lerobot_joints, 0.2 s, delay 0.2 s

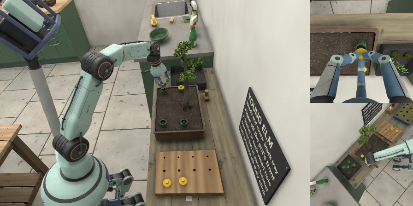R joints -23 26 74 -13 65 -2, 547 189 153, 14 -8 -99, 87 48 8, 8, tips 0 -14 146, 11 5 145, -9 5 145. Torso joints 160. Base. Camera 118 -694 911, 28 68 -68, 87 -47 -12
{"j1.pos": -22.5, "j2.pos": 25.6, "j3.pos": 74.3, "j4.pos": -12.6, "j5.pos": 64.6, "j6.pos": -1.7, "grip.pos": 6, "thumb_x.pos": 0.0, "thumb_y.pos": -13.5, "thumb_z.pos": 146.3, "index_x.pos": 10.8, "index_y.pos": 5.3, "index_z.pos": 145.3, "middle_x.pos": -9.2, "middle_y.pos": 4.7, "middle_z.pos": 145.2, "t1.pos": 159.8, "forward.pos": 0.0, "left.pos": 0.0, "turn_left.pos": 0.0}

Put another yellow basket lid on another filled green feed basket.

{"j1.pos": -22.4, "j2.pos": 26.3, "j3.pos": 76.3, "j4.pos": -12.8, "j5.pos": 61.9, "j6.pos": -1.2, "grip.pos": 0, "thumb_x.pos": 0.0, "thumb_y.pos": -1.9, "thumb_z.pos": 140.1, "index_x.pos": 2.2, "index_y.pos": -3.2, "index_z.pos": 139.2, "middle_x.pos": 0.0, "middle_y.pos": -3.9, "middle_z.pos": 138.9, "t1.pos": 159.8, "forward.pos": 0.0, "left.pos": 0.2, "turn_left.pos": 0.0}
